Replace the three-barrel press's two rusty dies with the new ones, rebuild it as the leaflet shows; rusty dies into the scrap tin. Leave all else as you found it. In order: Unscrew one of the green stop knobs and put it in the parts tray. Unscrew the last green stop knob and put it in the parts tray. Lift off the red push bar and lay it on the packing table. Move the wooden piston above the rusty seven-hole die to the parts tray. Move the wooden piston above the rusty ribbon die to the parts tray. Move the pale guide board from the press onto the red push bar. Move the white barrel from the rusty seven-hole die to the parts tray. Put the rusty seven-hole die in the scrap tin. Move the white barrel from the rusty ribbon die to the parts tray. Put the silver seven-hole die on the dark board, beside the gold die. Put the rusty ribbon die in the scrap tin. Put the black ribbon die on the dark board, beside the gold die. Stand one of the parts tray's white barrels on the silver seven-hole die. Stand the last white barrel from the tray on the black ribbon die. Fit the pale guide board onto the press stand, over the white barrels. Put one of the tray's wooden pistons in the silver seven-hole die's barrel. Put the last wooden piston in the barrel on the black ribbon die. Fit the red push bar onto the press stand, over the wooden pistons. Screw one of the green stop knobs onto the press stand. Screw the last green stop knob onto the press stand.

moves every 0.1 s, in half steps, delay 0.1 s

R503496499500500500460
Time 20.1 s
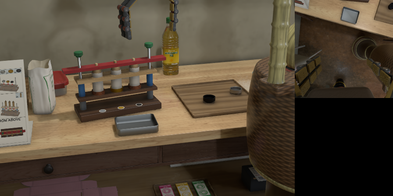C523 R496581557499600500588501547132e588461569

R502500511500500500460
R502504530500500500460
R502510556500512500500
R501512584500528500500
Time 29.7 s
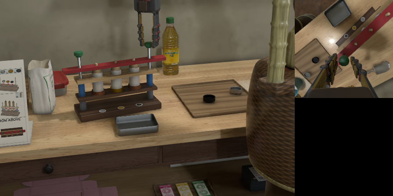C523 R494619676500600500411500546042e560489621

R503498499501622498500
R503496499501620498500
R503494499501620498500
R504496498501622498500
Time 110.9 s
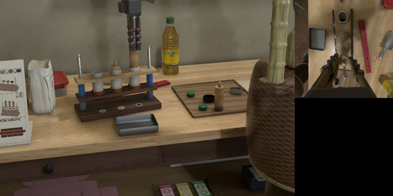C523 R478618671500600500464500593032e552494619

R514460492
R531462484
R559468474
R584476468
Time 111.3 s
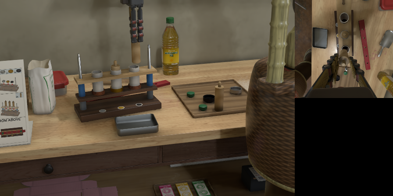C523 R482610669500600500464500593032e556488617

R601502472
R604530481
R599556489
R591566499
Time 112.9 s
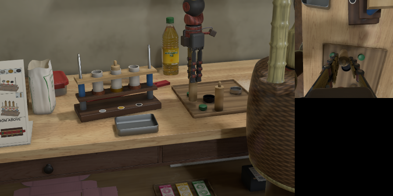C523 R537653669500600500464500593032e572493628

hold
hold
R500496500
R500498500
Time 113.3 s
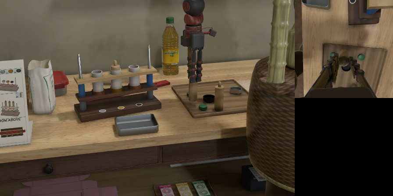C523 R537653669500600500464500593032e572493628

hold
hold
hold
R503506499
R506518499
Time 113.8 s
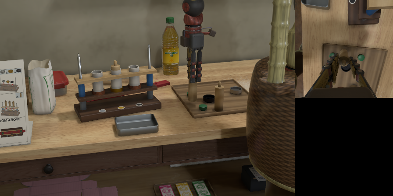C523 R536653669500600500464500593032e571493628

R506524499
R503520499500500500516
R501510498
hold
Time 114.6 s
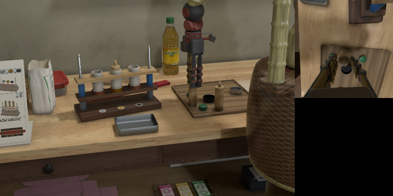C523 R537658669500600500464500593041e569497630

hold
hold
hold
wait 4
R504476498
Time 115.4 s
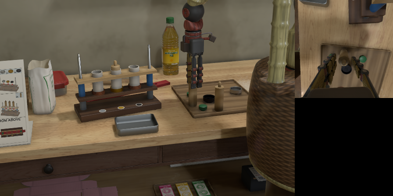C523 R537658669500600500464500593049e569497630

R502452497500500500537
R493424496
R481410488
R457412478
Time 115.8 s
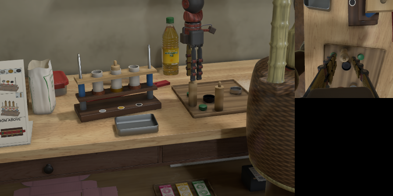C523 R536647668500600500465500594049e572491626

R436426466
R420444461
R413452459
R410458459
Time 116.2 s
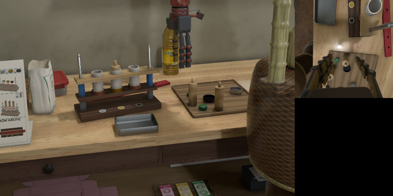C523 R521633661500600500465500594076e572483617

R409458464
R407460474
R402464487
R400472505
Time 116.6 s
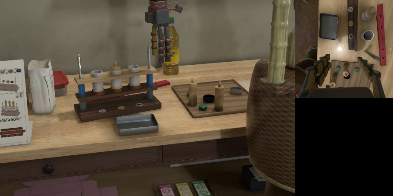C523 R504626655501600500465500593086e565483611

R399478521
R399482528
R401486529
R406498528
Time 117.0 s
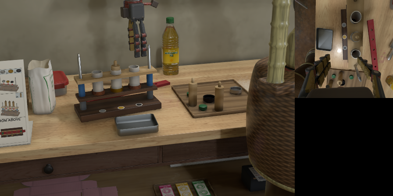C523 R479621659501600499465501593086e554490613

R416516525
R437542517
R460560510
R482558505
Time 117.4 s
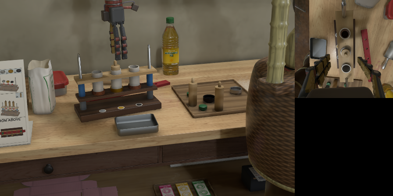C523 R463625663501600499465501593086e542502617

R496544502
R506522499
R506506499
hold
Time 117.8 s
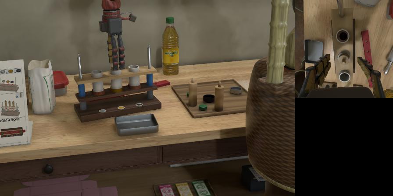C523 R461636664500600500465501593086e538509619

hold
R501520498
R501540498
R502550497
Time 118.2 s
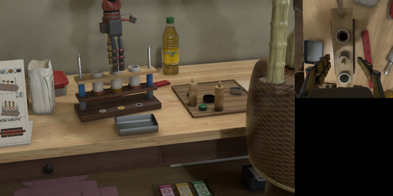C523 R460637664500600500465500593086e538510620

R500538500
R504522498
hold
hold
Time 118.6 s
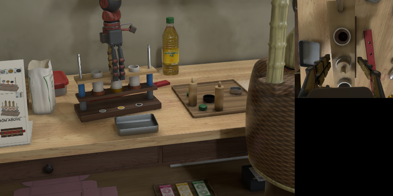C523 R460646664500600500465500593086e535516621

R504496498502500501472
hold
hold
hold
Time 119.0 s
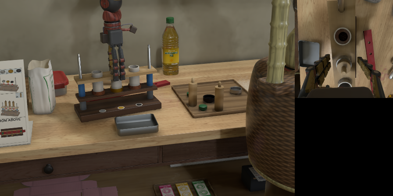C523 R460646664500600500465500593086e535515621

hold
hold
hold
hold
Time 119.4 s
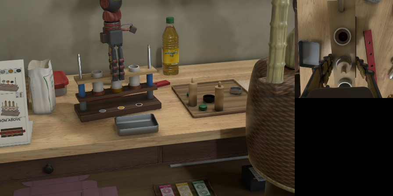C523 R460646664500600500465500593067e535515621

hold
hold
hold
hold
R503474499
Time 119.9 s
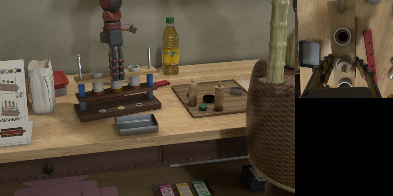C523 R460646664500600500465500593067e535515621

R503452499
R502424501
R506412499
R503404499
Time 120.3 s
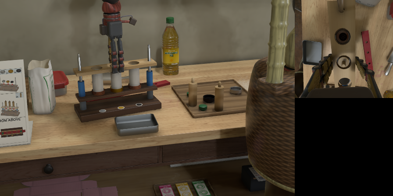C523 R460636664500600500464499593067e538510619

R503408499
R501422498
R502440501
R504456512
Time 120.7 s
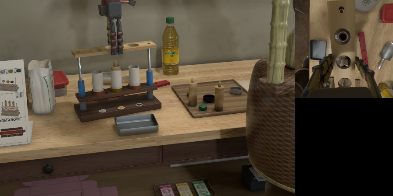C523 R460620664499600501465499593067e542501617

R505462529
R511476550
R515492569500498500500
R516520576500494500500
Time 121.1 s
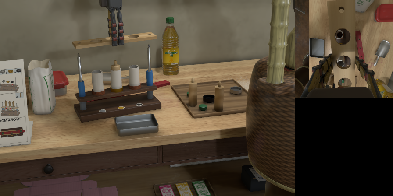C523 R462613671500600500464500593067e544500619

R517548575500494500500
R516574565500494500500
R515582559502494501500
R515586555503494502500
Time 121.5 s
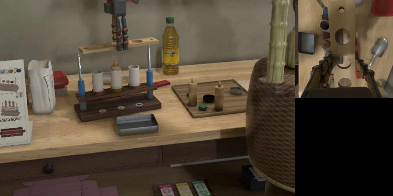C523 R464623685501600499461501592067e542510629

R516588553503492502500
R517590551502490501500
R516592550501490503500
R515594547501490503500
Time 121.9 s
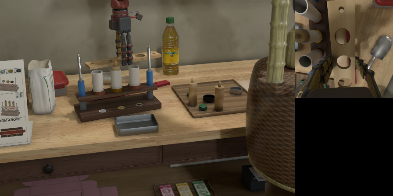C523 R466642697501600500455501589067e539525637

R514594545502492501500
R513592539502494501500
R511588531502496501500
R507572519
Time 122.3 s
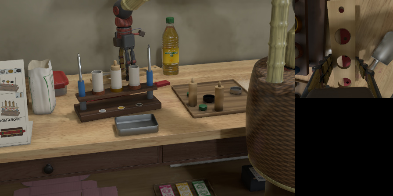C523 R469662707501600499450501587067e538544645

R506550506503498502500
R504520500
R504502498
hold
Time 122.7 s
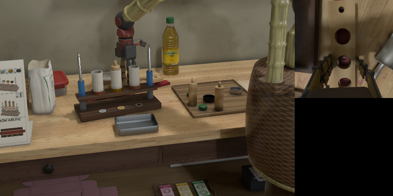C523 R469675710500600500449500586067e538553647

hold
R502508497
R502518497
R502524497
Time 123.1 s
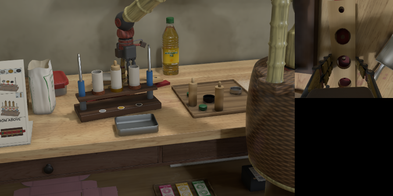C523 R469676710500600500449500586067e538554647

R503520499500500500516
R504510498
hold
hold
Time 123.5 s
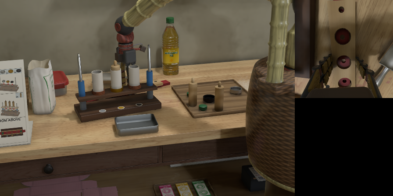C523 R469680710500600500449500586067e537559647

hold
hold
hold
hold
R504474498
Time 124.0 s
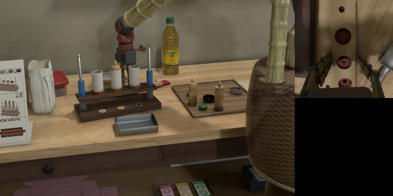C523 R469680710500600500449500586083e537559647

R502450497500500500477
R491420487500502500500
R482410472500504500500
R469406459500508500500
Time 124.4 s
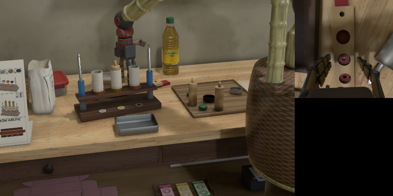C523 R468672709500600500449500586083e537551646

R462410452498510499500
R456414446498510499500
R453418444500512500500
R453418444500512500500
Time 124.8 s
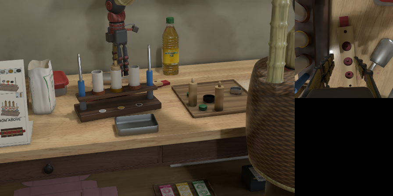C523 R460653700500600500455500589060e535538640

R453416447498508499500
R454418442498506499500
R457428433500506500500
R466448415499506502500
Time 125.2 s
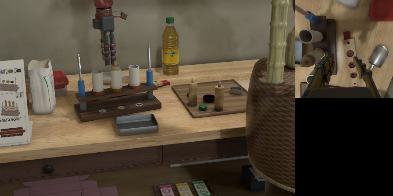C523 R450637688500600500461500592060e532530632

R477464402499504502500
R489488398
R495502404498502499500
R501512425
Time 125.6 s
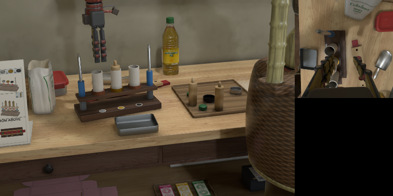C523 R444630671500600501464499593060e530520621

R502512452
R505512477
R505508492
R503502499
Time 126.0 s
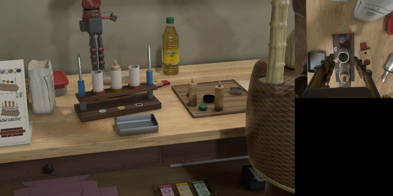C523 R443633657500600500465500594060e529518616

R503498499
hold
hold
hold
R503520499
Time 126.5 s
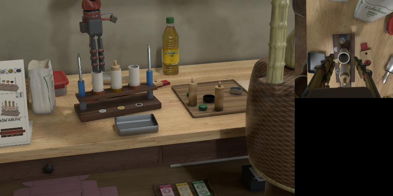C523 R443634657500600500465500594060e529518616

R503544499502500501500
R504554498
R504542498
R504522498
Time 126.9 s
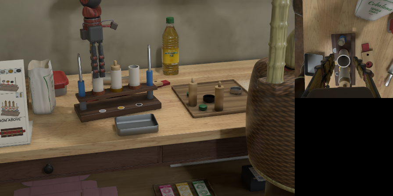C523 R443642657500600500465500594060e527523617

R506506499
hold
R506496499500500500473
hold
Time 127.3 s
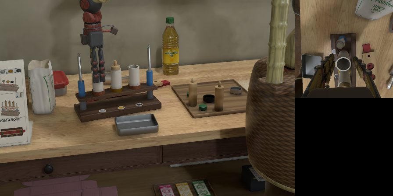C523 R443645657500600500465500594060e527524617

R503496499
hold
hold
hold
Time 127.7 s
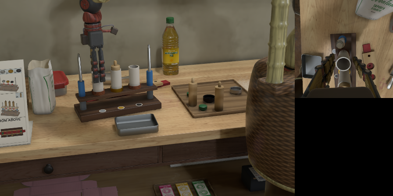C523 R443645657500600500465500594055e527525617

hold
hold
hold
hold
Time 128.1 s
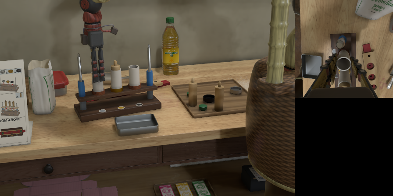C523 R443645657500600500465500594040e527525617

R504496498500500500490
hold
hold
R503496499
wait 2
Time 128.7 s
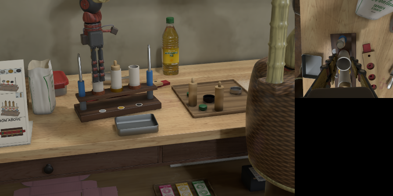C523 R443645657500600500465500594040e527525617

hold
R503478499
R503460499
R502450511
R504454527
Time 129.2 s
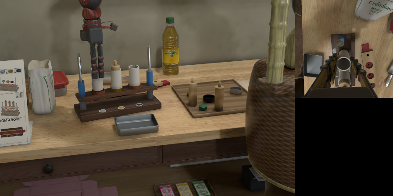C523 R443642657500600500465500594040e528522617

R508450555
R518446576
R541458585
R562478582
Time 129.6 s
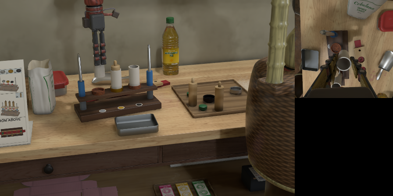C523 R445631670500600500465500594040e530521621

R581500570
R592514561
R599528549
R600532544500500500500
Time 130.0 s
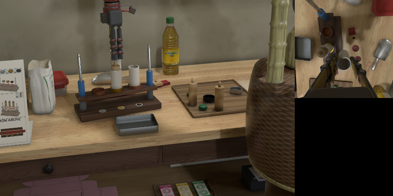C523 R462633685500600500465500594040e538516629

R603532539
R604530538
R604530533
R607530530
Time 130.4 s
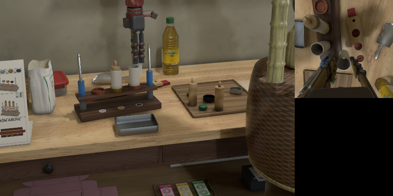C523 R483641694499600500465500594040e548512635

R607532530
R605534529
R604536526
R604536526
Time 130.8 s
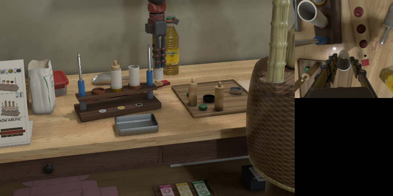C523 R502647700500600500465500594040e557509640

R602536527
R595538525
R575532519
R552524512
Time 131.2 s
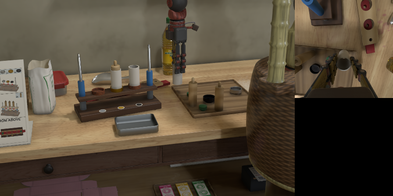C523 R525657706500600500465500594040e566510646

R526516504
R509510501
hold
R501498498
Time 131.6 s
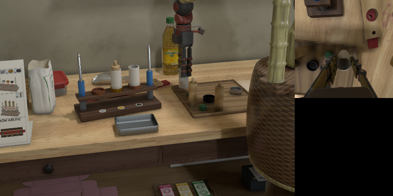C523 R530661707500600500465500594040e568512649

hold
hold
R504508498
R502520497
R502526497
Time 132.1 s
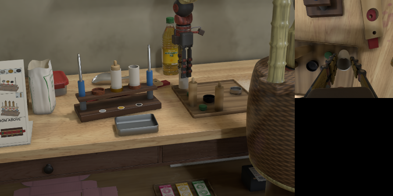C523 R530662707500600500465500594040e568513649

R502520501502500501516
R503510499
hold
hold
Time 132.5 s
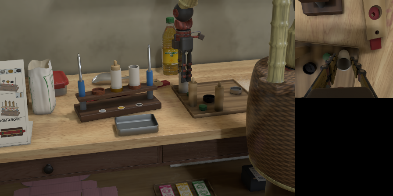C523 R530667707500600500465500594040e567516650

hold
hold
hold
hold
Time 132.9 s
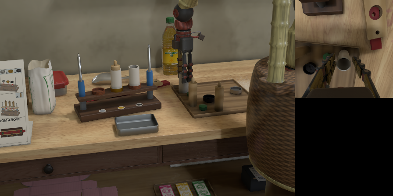C523 R530667707500600500465500594056e567516650

hold
R503496499
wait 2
R503486499
R503472499
R503454499
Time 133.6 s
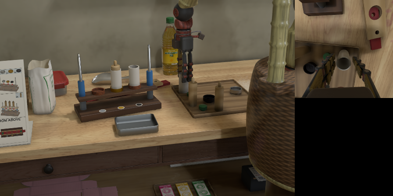C523 R530665707500600500465500594056e567516650

R497444498500500500512
R474438493
R446438487
R421440483
